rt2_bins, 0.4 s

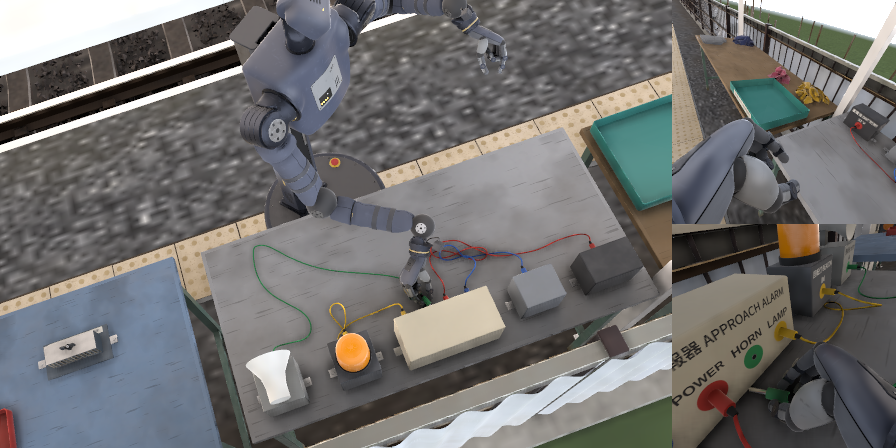R 630 -311 13, 65 -25 -72, -36 -93 0, 5, tips 16 32 125, 15 62 126, 6 43 74, -10 41 66, -21 39 59. L 477 345 263, 44 -60 -67, -81 -58 0, 13, tips 15 -27 124, 15 -67 125, 7 -44 74, -10 -40 66, -21 -39 60. Base. Camera 867 -868 1930, -29 30 -91, 84 54 -9

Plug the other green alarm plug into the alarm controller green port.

0 128 128 128 128 128 128 254 129 134 126 129 123 126 128 128 127 128 128 127 128 128 128 128 128 128 128 128 128 221 128 128 128 128 128 128 128 128 128 128 128 128 128 128 128 128 128 128
